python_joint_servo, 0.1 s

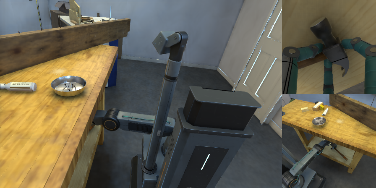R joints -82 86 31 -22 70 -36, 169 700 337, 6 6 -100, -17 98 5, 32, tips 0 -20 145, 31 17 144, -16 7 145. Torso joints 142. Camera -622 308 1339, 85 -6 -52, 0 -99 12
arm.servo_j([-1.433, 1.502, 0.533, -0.390, 1.219, -0.620])
arm.gripper.move(0.032)
arm.move_thumb(0.000, -0.020, 0.145)
arm.move_index(0.031, 0.017, 0.144)
arm.move_middle(-0.016, 0.007, 0.145)
torso.move(0.142)

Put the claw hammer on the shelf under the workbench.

arm.servo_j([-1.435, 1.503, 0.535, -0.392, 1.216, -0.616])
arm.gripper.move(0.017)
arm.move_thumb(-0.002, 0.005, 0.130)
arm.move_index(-0.007, -0.003, 0.121)
arm.move_middle(0.021, -0.010, 0.115)
